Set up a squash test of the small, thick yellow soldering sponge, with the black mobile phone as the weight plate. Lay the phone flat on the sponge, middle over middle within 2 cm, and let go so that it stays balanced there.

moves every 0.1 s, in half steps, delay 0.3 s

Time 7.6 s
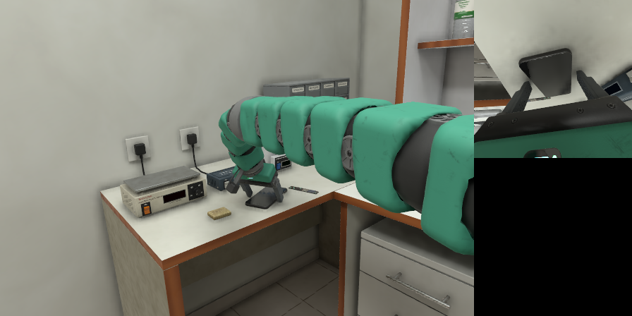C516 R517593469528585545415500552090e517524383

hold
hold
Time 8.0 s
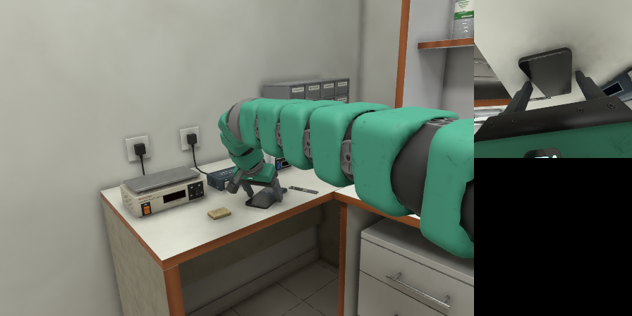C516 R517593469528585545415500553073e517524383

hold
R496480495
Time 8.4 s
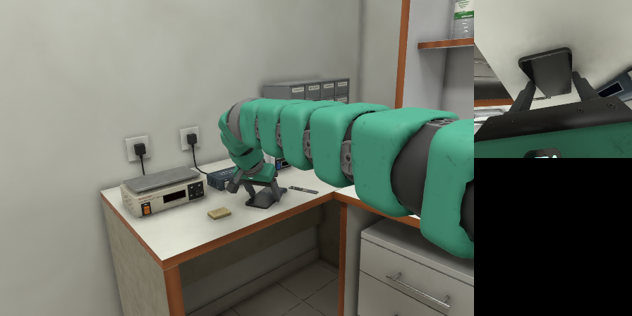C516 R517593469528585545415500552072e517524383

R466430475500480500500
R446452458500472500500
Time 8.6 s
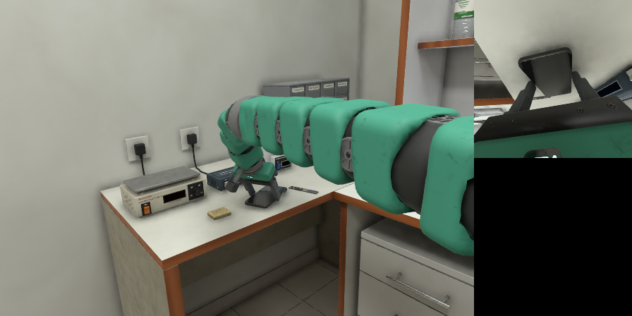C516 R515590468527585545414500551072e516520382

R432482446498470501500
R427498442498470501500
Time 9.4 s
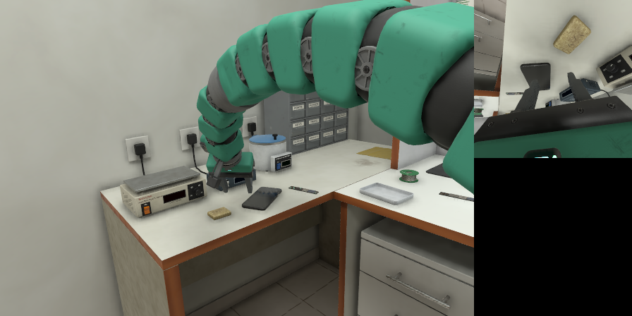C516 R497581454512585552403500523057e510498369

R528502524500508500500
R545508544500516500500
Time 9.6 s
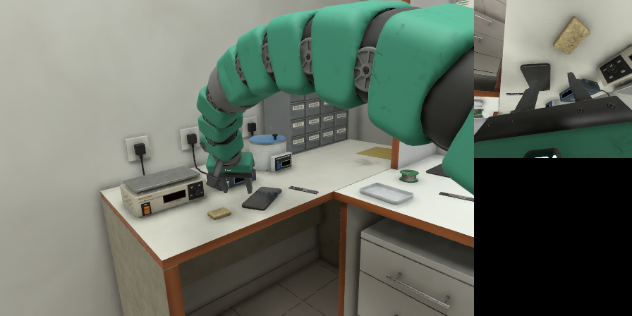C516 R496581454512585552403500523057e510498369

R558510557500522500500
R564514559500522500500
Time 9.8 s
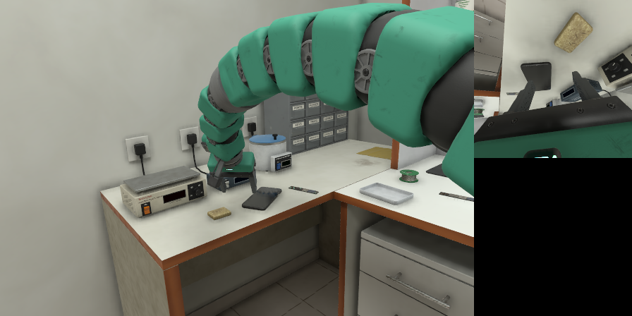C516 R499581456514585551403500526095e512500371

R556524551503520500500
R539526536503516500500
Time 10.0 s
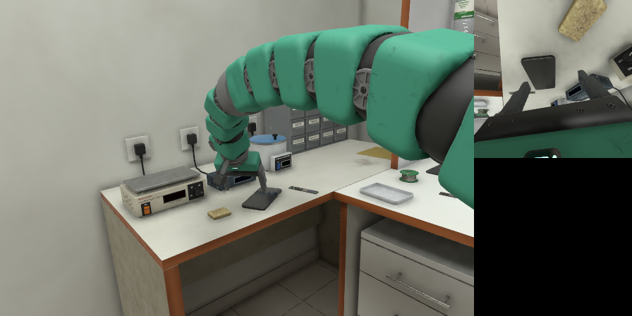C516 R506583463518585549406500534095e515507376

R520526517502508499500e497544512
R508522504502504499500
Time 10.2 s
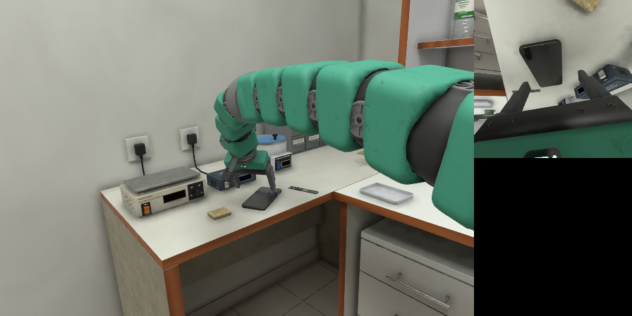C516 R512586468521585547409500541095e518515381

hold
R500498500
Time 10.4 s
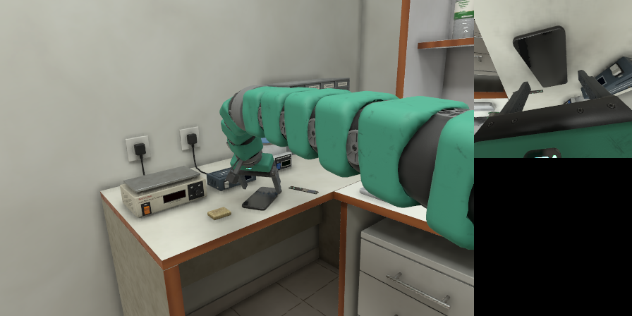C516 R515589471523586546410500545095e518521383

hold
hold
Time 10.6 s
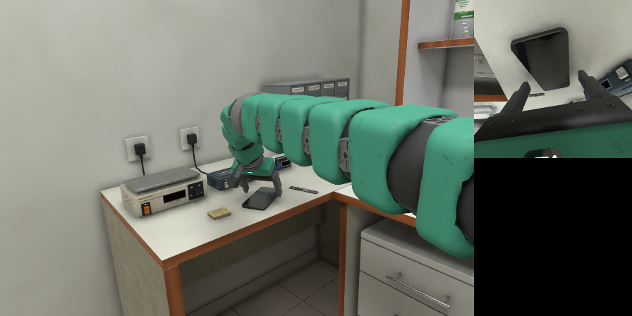C516 R515590471524585547411500545095e517522383

R500498497502500499497
R500502497502500499497
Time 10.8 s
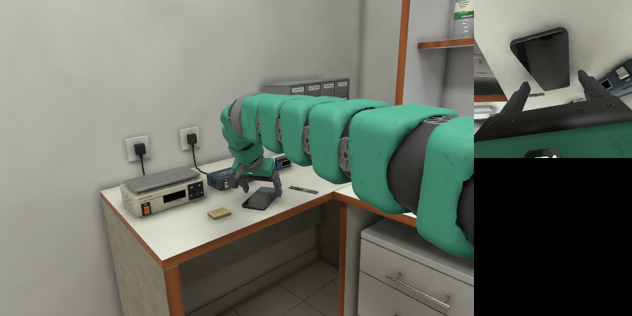C516 R515590471524585547411500545095e517522383

R499502498
R500504500
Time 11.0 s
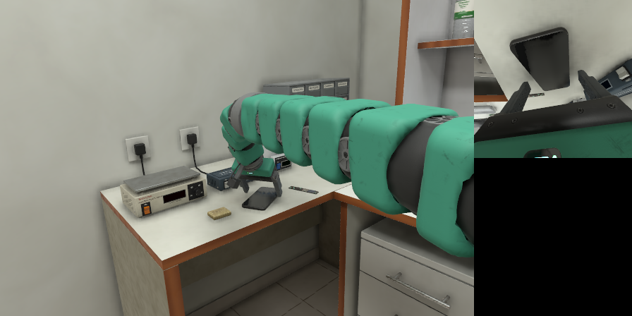C516 R515591471524585547411500545095e517522383

R502506499
R502506499
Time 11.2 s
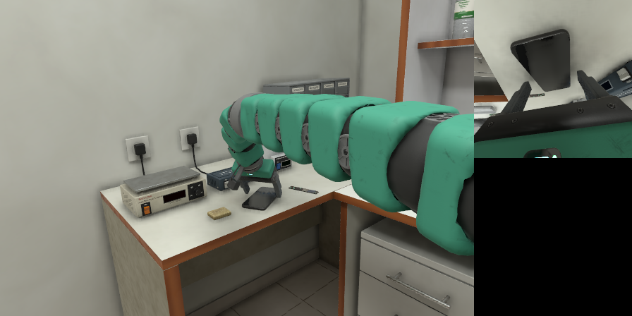C516 R515591471524585547411500545092e517522383

R500504500
R500506500
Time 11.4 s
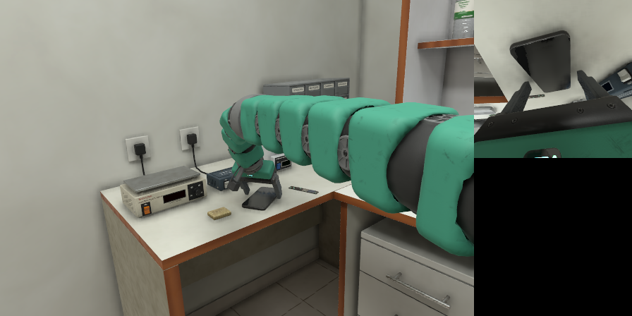C516 R515592471524585547411500545092e517523383

hold
R500502497
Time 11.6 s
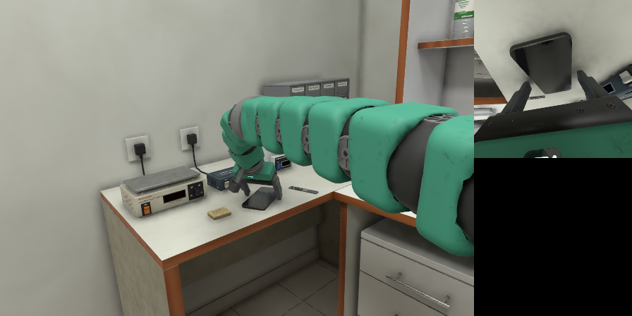C516 R515593471524585547411500545092e517523383

hold
hold
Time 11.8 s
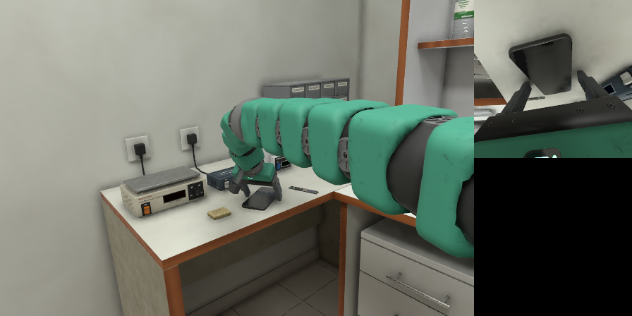C516 R515594471524585548411500545091e517523383

R499498498
hold
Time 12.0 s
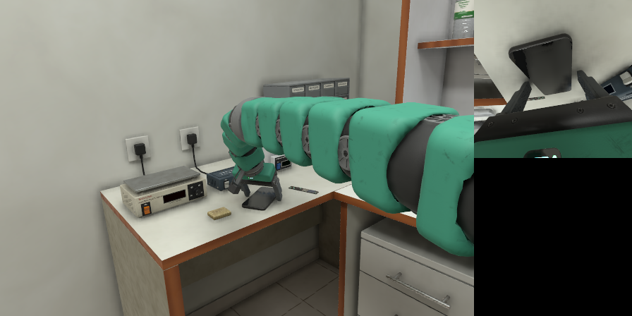C516 R515594471524584548411500545092e517523383

hold
hold
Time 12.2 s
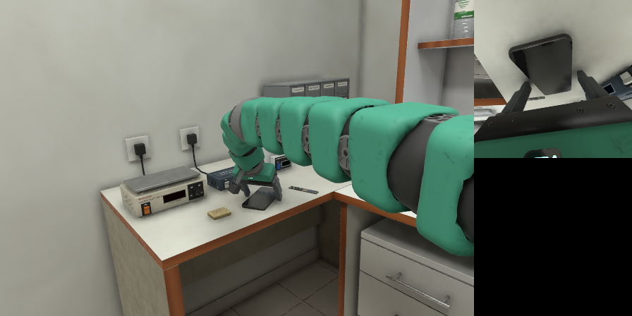C516 R515594471524585548411500545092e517523383

hold
hold
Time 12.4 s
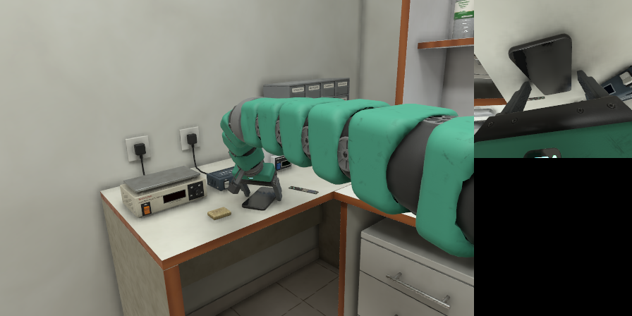C516 R515594471524585548411500545092e517523383

R502498499500500500465
hold
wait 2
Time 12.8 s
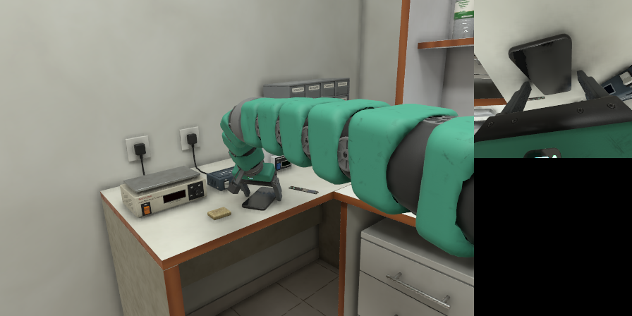C516 R515594471524585548411500545092e517523383

hold
hold
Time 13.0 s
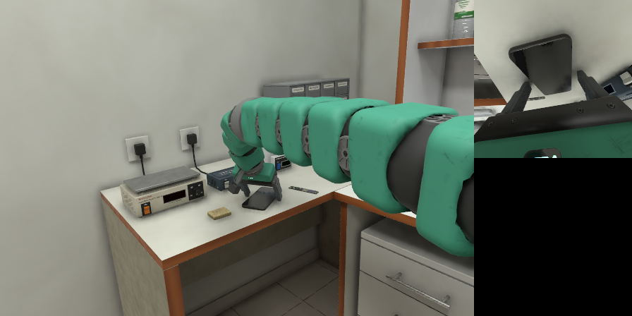C516 R515594471524585548411500545075e517523383

hold
hold
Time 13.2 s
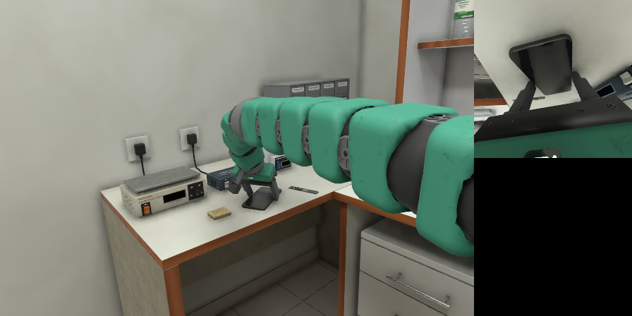C516 R515594471524585548411500545072e517523383

R496482495
R492464493500498500500
R483442488500490500500
R473436480498482501500
